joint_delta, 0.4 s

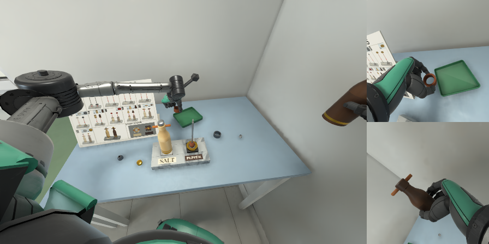R joints -18 57 26 140 28 -38 123, 488 -267 351, 70 70 -14, 71 -70 0, 47, tips 15 14 124, 21 75 125, 4 76 125, -13 75 122, -28 90 109. L joints 92 50 -99 99 47 -82 121, 580 261 130, 21 -13 -97, -50 -86 1, 22, tips 15 -21 124, 16 -71 125, 7 -46 63, -10 -43 56, -22 -42 51. Torso joints 293. Base. Head 21 40. Camera 114 32 531, 66 28 -70, 36 -93 -3

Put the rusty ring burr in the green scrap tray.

R488495514505506502494485t500518497i500490498m500495499r501498500l500500500 L502503500510499495504485t501487497i501512497m500501501r500500500l501501500 B531516475 E500500
